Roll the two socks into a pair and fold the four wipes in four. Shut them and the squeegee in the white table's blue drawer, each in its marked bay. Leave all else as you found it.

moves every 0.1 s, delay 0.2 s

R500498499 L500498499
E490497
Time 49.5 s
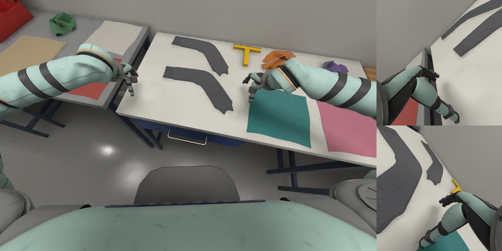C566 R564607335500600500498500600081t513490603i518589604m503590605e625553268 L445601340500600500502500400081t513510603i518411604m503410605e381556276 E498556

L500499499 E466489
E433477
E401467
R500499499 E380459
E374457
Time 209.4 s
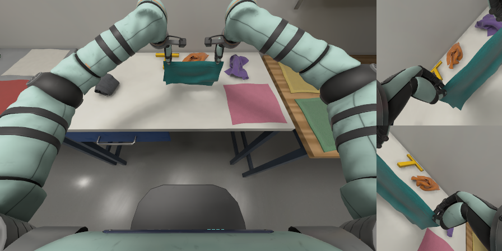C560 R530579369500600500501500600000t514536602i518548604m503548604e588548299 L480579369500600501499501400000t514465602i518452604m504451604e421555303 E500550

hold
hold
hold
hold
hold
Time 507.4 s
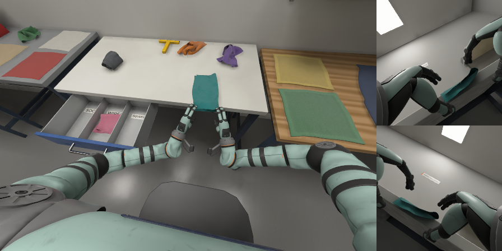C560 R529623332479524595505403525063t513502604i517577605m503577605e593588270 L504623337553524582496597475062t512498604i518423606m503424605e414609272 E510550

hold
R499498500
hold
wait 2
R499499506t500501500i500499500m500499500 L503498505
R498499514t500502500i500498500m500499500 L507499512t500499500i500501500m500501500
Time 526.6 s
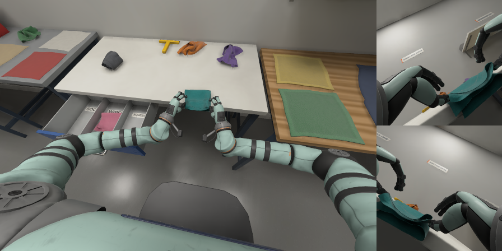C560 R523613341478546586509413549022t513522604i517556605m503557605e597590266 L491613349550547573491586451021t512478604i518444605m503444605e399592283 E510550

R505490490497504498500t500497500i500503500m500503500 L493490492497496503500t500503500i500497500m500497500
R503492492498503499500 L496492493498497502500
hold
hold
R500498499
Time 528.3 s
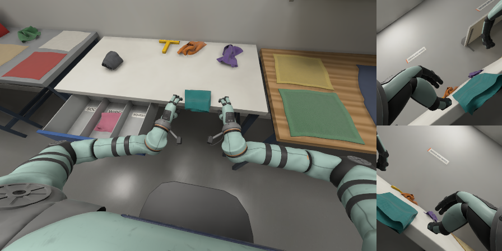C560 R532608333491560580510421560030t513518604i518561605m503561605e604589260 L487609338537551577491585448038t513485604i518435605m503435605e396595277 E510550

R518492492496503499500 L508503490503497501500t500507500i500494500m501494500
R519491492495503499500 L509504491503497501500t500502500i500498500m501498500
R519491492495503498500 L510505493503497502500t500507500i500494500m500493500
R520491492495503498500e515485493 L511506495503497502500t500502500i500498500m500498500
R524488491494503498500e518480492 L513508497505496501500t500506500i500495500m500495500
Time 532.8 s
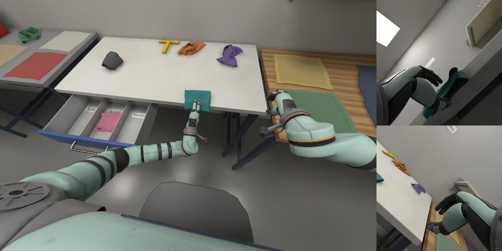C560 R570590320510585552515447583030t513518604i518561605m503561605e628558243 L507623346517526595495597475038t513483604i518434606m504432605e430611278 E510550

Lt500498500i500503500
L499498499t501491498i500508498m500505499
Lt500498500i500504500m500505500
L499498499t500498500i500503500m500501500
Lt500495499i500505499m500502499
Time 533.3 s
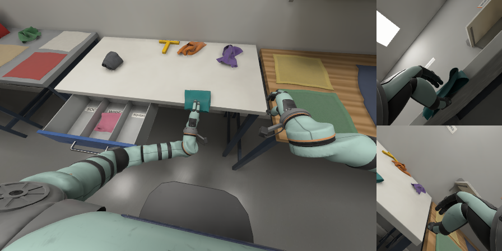C560 R570590320510585552515447583030t513518604i518561605m503561605e628558243 L507622346517526595495597475032t513482604i518439605m504436605e430611278 E510550

L499497498t500499500i500502500m500504500
Lt500498500i500502500m500502500
L499497499t499502501i500500501m500500501
L499497499t500498501i500504501m500504501
L499497499i500504500m500504500
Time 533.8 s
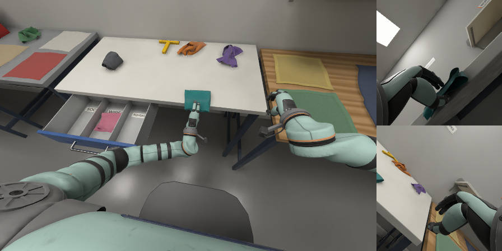C560 R570590320510585552515447583030t513518604i518561605m503561605e628558243 L507622345517526595495597475023t513478604i518443605m504441605e430611278 E510550

L499497499t500496500i500506500m500505500
L499497498t500495500m500506500
L499497498i500505500
L499497499t500496500m500506500
L499497499t500495500m500505500
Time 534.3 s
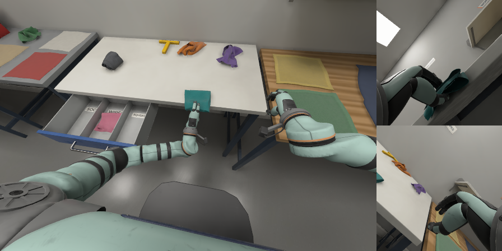C560 R570590320510585552515447583030t513518604i518561605m503561605e628558243 L507621345517526595495597475015t513475605i518449606m504446606e429611278 E510550

Lt500495499i500505499m500502499
Lt501488496i499510497m500504498
Lt502482493i499515495m500506497
L499498499t502483493i499514494
Lm500505498
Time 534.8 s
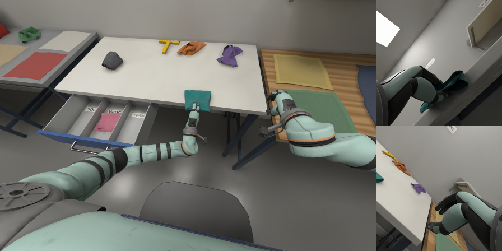C559 R570590320510585552515447583030t513518604i518561605m503561605e628558243 L507620345517526595495597475003t513469604i518454606m504452605e429611278 E510550

Lt502484493
hold
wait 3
L500492500496500500500
L501484499492500501500
L501477499488500502500
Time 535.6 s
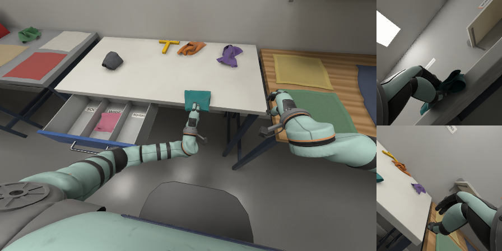C559 R570590321510585552515447583030t513518604i518561605m503561605e628558243 L507620345517526595495596474000t512467603i517454606m503454605e429611278 E510550

L501471498485500502500e492494508
L500468497485500502500e495493509
L499467497485500503500
L494465495485500503500
L488462492485500503500e499497504
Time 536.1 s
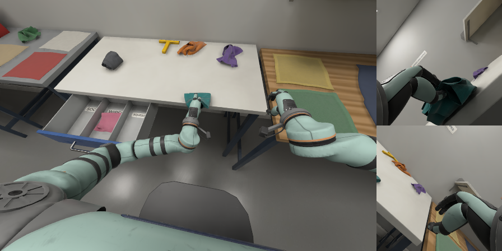C560 R570590320510585552515447583030t513518604i518561605m503561605e628557243 L508606344515550585492587451000t512466603i517455605m503453605e425608281 E510550

L478461489484500503500e497498502
L470463487484500502500e496500499
L465473489486500502500e493501496
L463483493489500502500e488500495
L461493498492499502500e478498492
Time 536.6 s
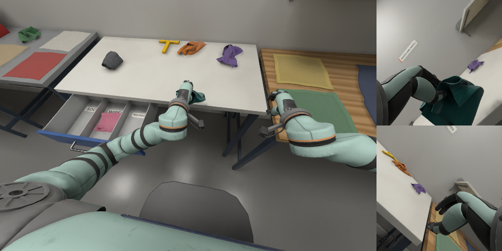C560 R570590320510585552515447583030t513518604i518561605m503561605e628557243 L497588338513574566487568428000t512466603i517455605m503453605e423607282 E510550

L458498501495499501500e467494489
L454500502497499501500e457489485
L450500502497499501500e452484481
L448500503497499500500e449478477
L447501505497499500500
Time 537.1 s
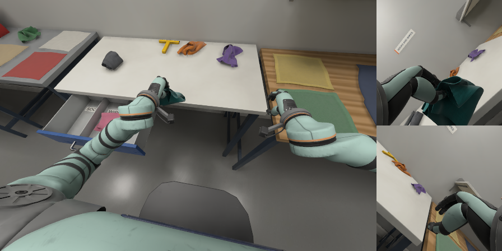C560 R570590320510585552515447583030t513518604i518561605m503561605e628557243 L474586338510581557485558420000t512466603i517455605m503453605e408604276 E510550

L447501505497500501500
L447501506497500501500
L448501506497499501500
L450502506497499501500
L453502507497500501500
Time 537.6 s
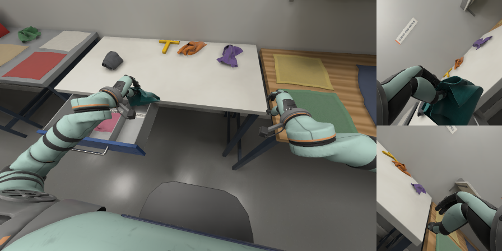C560 R570590320510585552515447583030t513518604i518561605m503561605e629557243 L445587341510585552485553416000t512466603i517455605m503453605e381589260 E510550

L454503508
L454504508499499500500
L454505508499499500500
L455507508499500501500
L456509508499500501500
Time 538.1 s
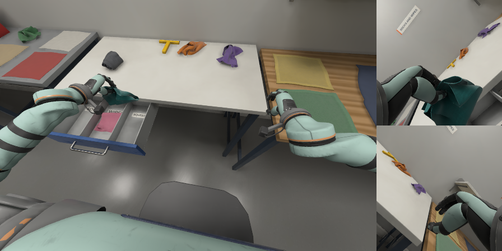C560 R570590321510585552515447583030t513518604i518561605m503561605e629557243 L419590346509587548484549414000t512466603i517455605m503453605e369574245 E510550

L458510508499499500500
L461510508498499500500
L465511507
L470513506499500501500
L475515505
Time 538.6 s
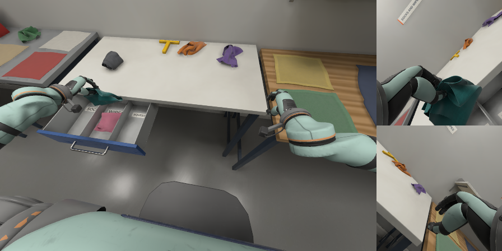C560 R570590321510585552515447583030t513518604i518561605m503561605e629557243 L395596351509589545484546413000t512466603i517455605m503453605e365561241 E510550

L479518505499499501500
L483522505
L486524505499500500500
L490521503
L494514501499500501500
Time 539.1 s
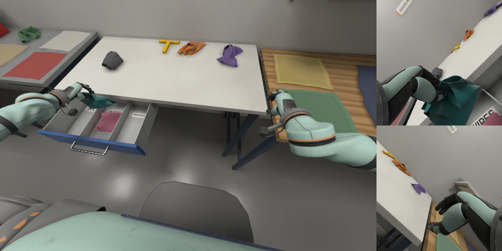C560 R570590321510585552515447583030t513518604i518561605m503561605e629557243 L383607354508589544484545412000t512466603i517455605m503453605e365553246 E510550

L498506500
hold
hold
hold
hold
L502498498
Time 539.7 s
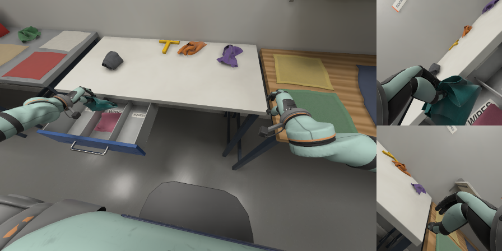C560 R570590321510585552515447583030t513518604i518561605m503561605e629557243 L380613355508590543484544412000t512466603i517455605m503453605e366551251 E510550

L503498498
hold
hold
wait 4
L501505502501500500500
L501513506503500499500
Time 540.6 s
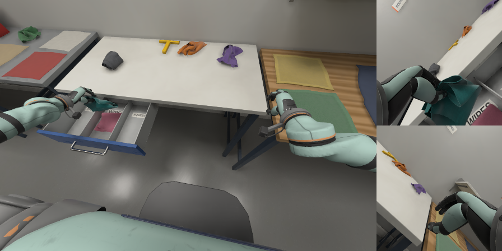C560 R570590321510585552515447583030t513518604i518561605m503561605e629557243 L381613355508590543484544411000t512466603i517455605m503453605e366552250 E510550

L501518507504500499500
L501522505504500500500
L501521500503500500500
L500519496
L500516491499500500500
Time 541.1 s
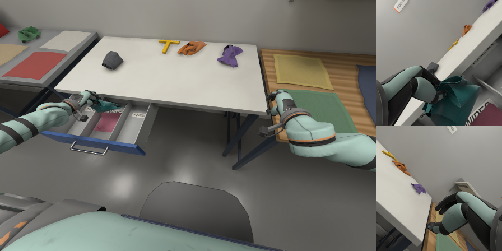C560 R570590320510585552515447583030t513518604i518561605m503561605e629557243 L381621358509588547484548414000t512466603i517455605m503453605e367561253 E510550

L499513488498500500500
L498511485496500501500
L498510482495500501500
L498510482494500501500
L497510483493500501500
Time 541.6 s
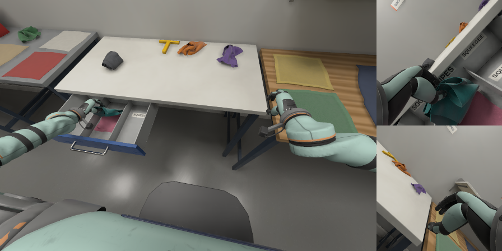C560 R570590320510585552515447583030t513518604i518561605m503561605e629557243 L381631354508589545484546413000t512466603i517455605m503453605e368565251 E510550

L498510484493500501500
L499510486493500502500
L499509489494500502500
L499505493496500501500
L500501496
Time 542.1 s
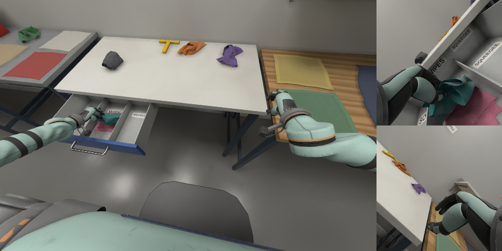C560 R570590321510585552515447583030t513518604i518561605m503561605e629557243 L379638345506594534483534408000t512466603i517455605m503453605e367562249 E510550

hold
hold
hold
L501503497496500500500
L500509495493500501500
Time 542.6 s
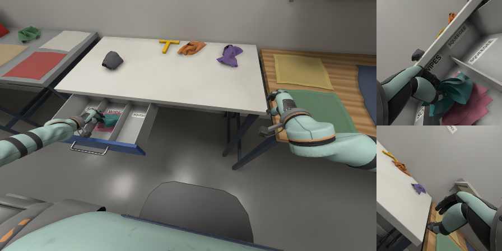C560 R570590321510585552515447583030t513518604i518561605m503561605e629557243 L379640343506595530483531406000t512466603i517455605m503453605e367562250 E510550

L500511496492500502500
L500510498493500502500
L500505499496499501500
hold
hold
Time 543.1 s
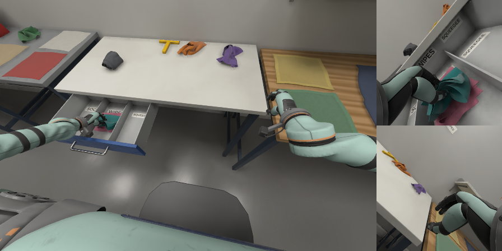C560 R570590321510585552515447583030t513518604i518561605m503561605e629557243 L378645342503598519482520404000t512466603i517455605m503453605e367558256 E510550

hold
hold
L501498499
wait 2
Lt502488496i500510496m500504498
Lt501498500i500501499m500499500
L501498499499500500500t500504501i500496500m500497501
Lt500505501i500496500
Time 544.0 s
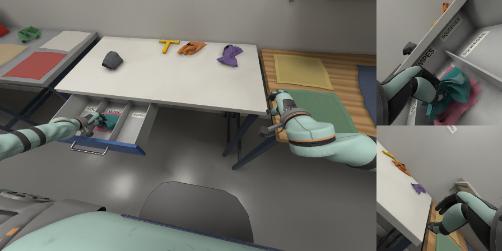C560 R570590321510585552515447583030t513518604i518561605m503561605e629557243 L378646341503598519483519403000t512467603i518455605m503453605e368559256 E510550

Lt500508501i500493500m500495500
Lt500504500i500497500m500498500
L500497498t500506500i500494500m500495500
L500497498499500500500t500502500i500498500m500498500
Lt500505500i500494500m500494500
